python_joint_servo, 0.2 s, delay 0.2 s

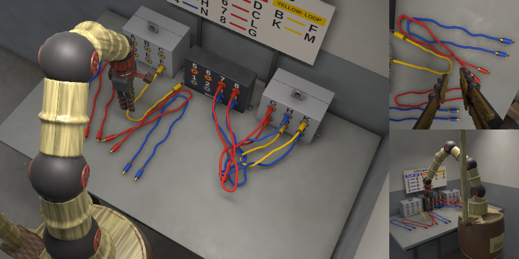R joints -22 17 24 101 0 37 -84, 527 203 145, 1 0 -100, -96 -28 -1, 26. Torso joints 261. Base. Camera -112 -385 1450, 44 23 -87, 50 -86 2
arm.servo_j([-0.387, 0.297, 0.421, 1.765, -0.003, 0.647, -1.471])
arm.gripper.move(0.026)
torso.move(0.261)
base.move(0.000, 0.000, 0.000)

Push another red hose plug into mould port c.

arm.servo_j([-0.424, 0.178, 0.484, 1.927, 0.006, 0.552, -2.180])
